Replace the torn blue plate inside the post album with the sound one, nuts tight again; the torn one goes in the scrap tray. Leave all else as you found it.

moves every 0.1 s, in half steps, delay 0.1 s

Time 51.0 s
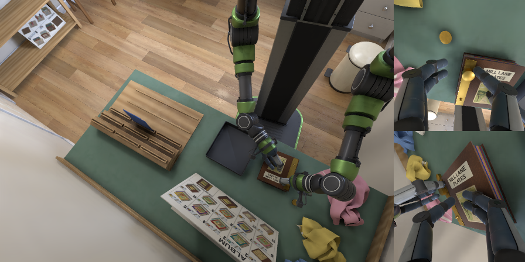C569 R560740294540571442459570558013t500484646i512514647m488514647e527664407 L575741271500600500407500536047t500535646i512471647m488471647e624663341

L525500486t500496499
Lt500495499
Ri500518503m500521503
Lt500496500
hold
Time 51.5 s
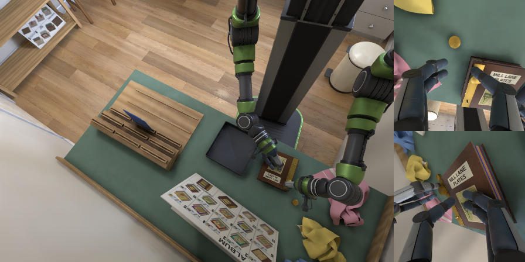C569 R560740294540571442459570558013t500484646i512514647m488514647e527664407 L578741269500600500407500535041t500529645i512471647m488471647e624663340

hold
L515502505
L528500513t500501500
Rm500520503 L531500526
L525502537t500502500
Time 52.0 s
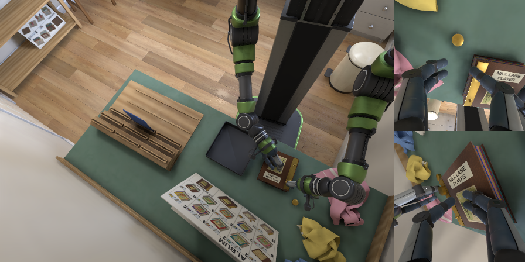C569 R560740294540571442459570558013t500484646i512514647m488514647e527664407 L581741271500600500406500535039t500527645i512471647m488471647e625664343

L508502541500500500500t500503501
L492502542
L476502533t500504501
Ri500517503 L466502522t500505501
L462502505t500506501
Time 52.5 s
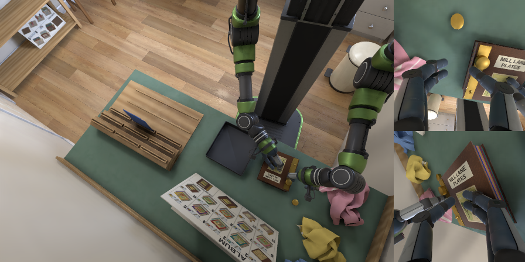C569 R560740294540571442459570558013t500484646i512514647m488514647e527664407 L581741279500600500406500535039t500527645i512471647m488471647e627664350

L461500487t500506501
L468500470t500504500
L475498458
L488498454
L501498456t500497499
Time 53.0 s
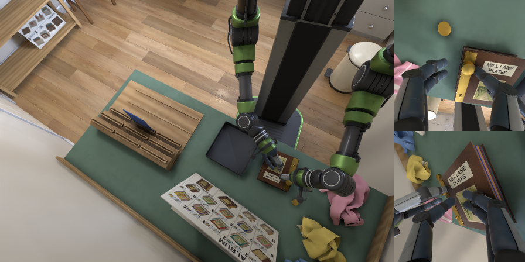C569 R560740294540571442459570558013t500484646i512514647m488514647e527664407 L574741275500600500407500536048t500536646i512471647m488471647e624664344

Ri500517502 L517500463t500495499
L531500475t500494499
L539500492
Rm500520503 L542502508t500493500
L536502524t500494500
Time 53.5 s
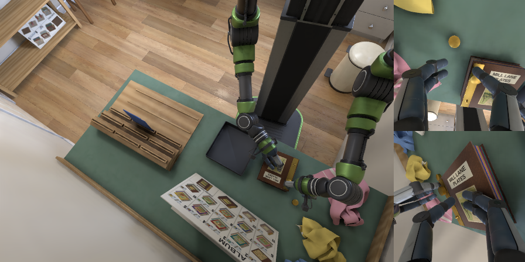C569 R560740294540571442459570558013t500484646i512513646m488514647e527664407 L580741269500600499406500535042t500530645i512471647m488471647e625663342

L526502538
Ri500518504 L508502544
L492502542t500501500
Ri500519504 L476502533t500502500
L468502521t500504500
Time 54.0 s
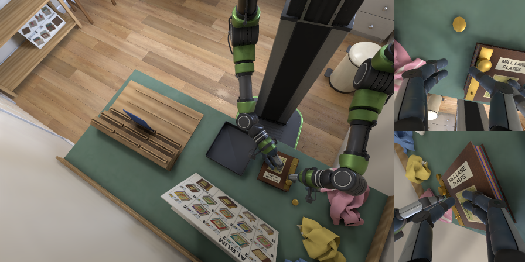C569 R560740294540571442459570558013t500484646i512514647m488514647e527664407 L581741278500600500406500535037t500525645i512471647m488471647e627664349

L462502505t500505501
Rm500521503 L462500488t500507501
L468500470t500506501
L474498456t500505501
L488498451t500501500
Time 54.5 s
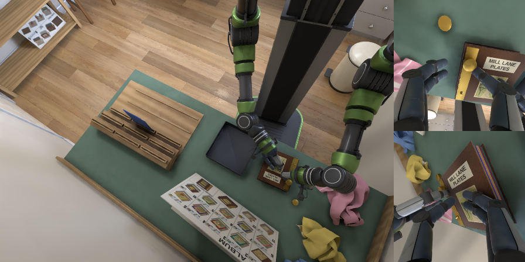C569 R560740294540571442459570558013t500484646i512514647m488514647e527664407 L575741276500600500407500536047t500535646i512471647m488471647e625664346

L501500453t500497500
L517500463t500496499
L530500476t500495499
L539500492t500495499
L542502508t500495499
